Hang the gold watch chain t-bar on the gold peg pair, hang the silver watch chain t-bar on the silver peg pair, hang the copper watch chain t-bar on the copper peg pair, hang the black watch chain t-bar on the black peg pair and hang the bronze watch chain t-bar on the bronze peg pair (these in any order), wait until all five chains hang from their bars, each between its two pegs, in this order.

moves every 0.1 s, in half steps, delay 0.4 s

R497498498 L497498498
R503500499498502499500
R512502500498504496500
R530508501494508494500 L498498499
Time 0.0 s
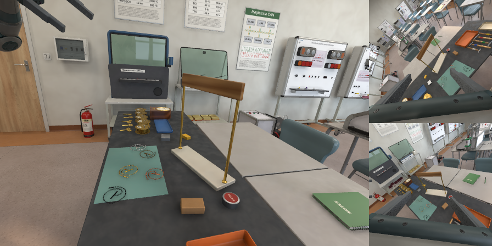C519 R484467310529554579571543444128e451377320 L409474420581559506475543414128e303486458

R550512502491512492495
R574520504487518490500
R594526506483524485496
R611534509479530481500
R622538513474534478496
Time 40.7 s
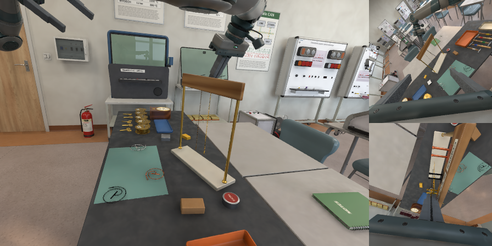C519 R525518426472587540418500443003e504468323 L409474420581559506475543414128e303486458

R497498498500500500514
R497498498500500500507
hold
hold
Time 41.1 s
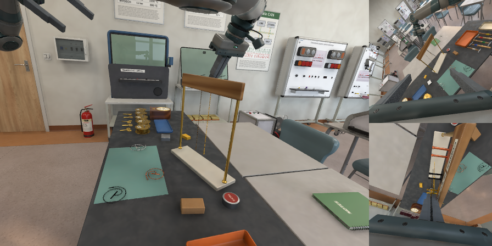C519 R525518426472587540418500443003e504468323 L409474420581559506475543414128e303486458

hold
R496496500
R496492500e497492510
R496480500
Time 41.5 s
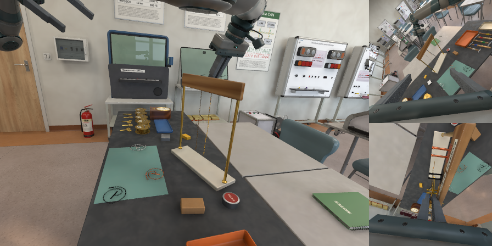C519 R525518425472587540418500443009e504468323 L409474420581559506475543414128e303486458

R496466500
R494446499
R491426499
R480414498500498500500
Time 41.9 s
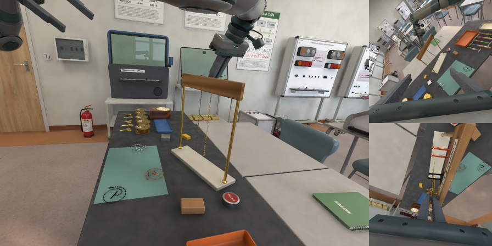C519 R525518425472587540418500443009e504467323 L409474420581559506475543414128e303486458

R467412497500496500500
R442424496500492500500e497466501
R419440496500488500504e499474490
R392464495500486500500e503486479
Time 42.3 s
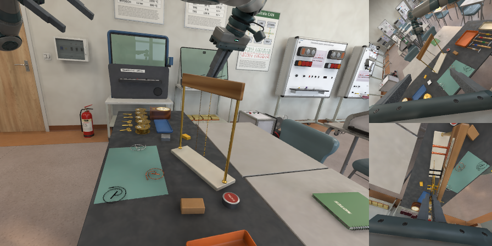C519 R525511426472587540418500443009e504464324 L409474420581559506475543414128e302486458

R370484496502482501500
R355504494502480501500
R348516494502478501500
R349528497501478503500
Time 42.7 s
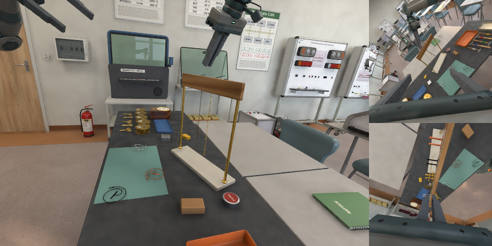C519 R519500425471587540420500440013e504459322 L409474420581559506475543414128e302486458

R355540503501478503503e498524511
R369558509501478503500e496528523
R385576518501478503500e492536533
R401596526501478503500e489546547
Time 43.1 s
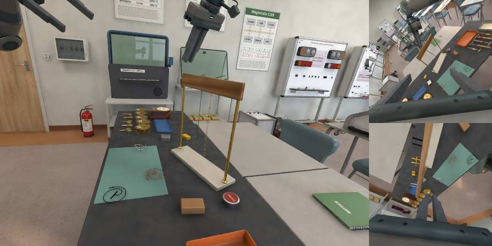C519 R499498425467587537426501433013e505459318 L409474420581559506475543414128e302486458

R417612535501478503500e484558555
R428626539501478503500e480562562
R434632542502478501500
R438636543502478501500
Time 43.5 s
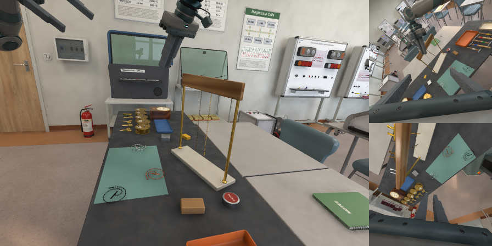C519 R478506426463587534434501425016e505463320 L409474420581559506475543414128e302486458

R439638541502478501500
R441638542502480501500
R440638544502480501500e455576573
R441638545502480501500e448574576
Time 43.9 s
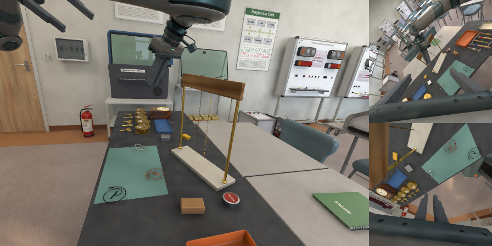C519 R467524432458586529443500418016e502471328 L409474420581559506475543414128e303486458

R441638545502480501500e441574581
R444638541502480501500
R445638539503480499500
R452636534501482498500
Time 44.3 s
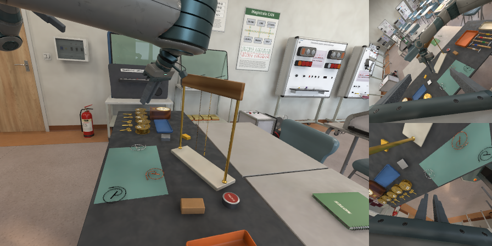C519 R458546439454586524453500412016e497483338 L409474420581559506475543414128e303486458

R458634529501486498500
R469626521501490498500e428570553
R476616514e434562545
R486596508501496498500e443550534
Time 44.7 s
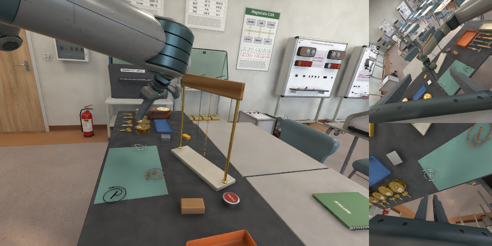C519 R450567446451585519463499407016e488495349 L409474420581559506475543414128e303486458

R492574502e454540527
R497552501e466530519
R498532499e476518514
hold
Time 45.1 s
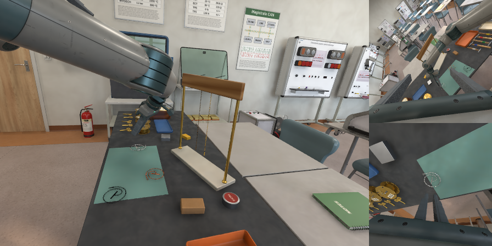C519 R444588450450585516470499405016e478506358 L409474420581559506475543414128e303486458

hold
hold
hold
hold
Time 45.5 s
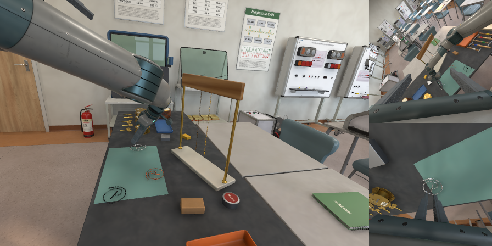C519 R443598451450585515471500404016e472511360 L409474420581559506475543414128e303486458

hold
hold
R501496498
hold
hold
R499498497
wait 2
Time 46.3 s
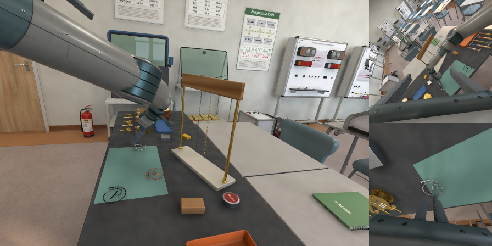C519 R443599451450585515471500404016e472511360 L409474420581559506475543414128e303486458

R499498497502500501496
R499502497502502501500
R498506496502504501500
R497510498500506500500
R497512498500508500500
R497512498
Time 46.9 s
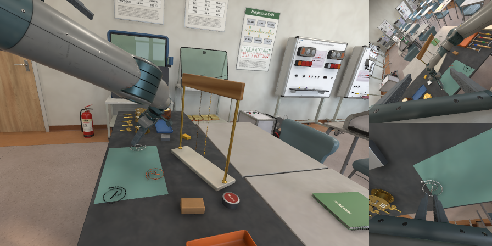C519 R444599451450585515471500404013e472511360 L409474420581559506475543414128e303486458

R497514498
R499514497
R498512499
R499508497
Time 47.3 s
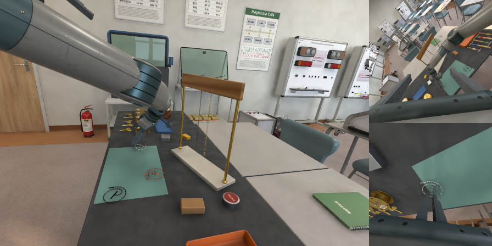C519 R443600451450585517468500405012e472513360 L409474420581559506475543414128e303486458

R499498497
hold
hold
hold
